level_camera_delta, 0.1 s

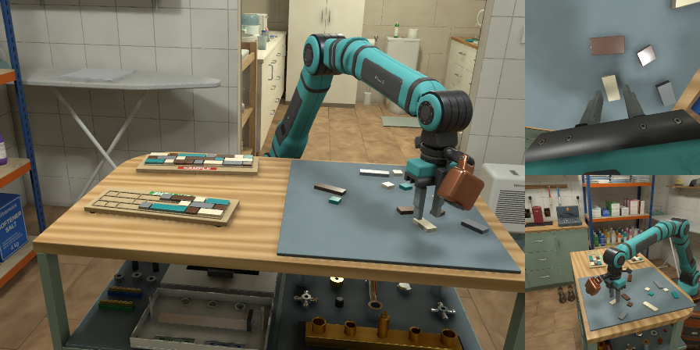R 365 449 932, 0 100 0, 95 0 32, 36. Camera 492, 1 37 93, 100 -2 0

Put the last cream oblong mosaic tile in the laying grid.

R500505500
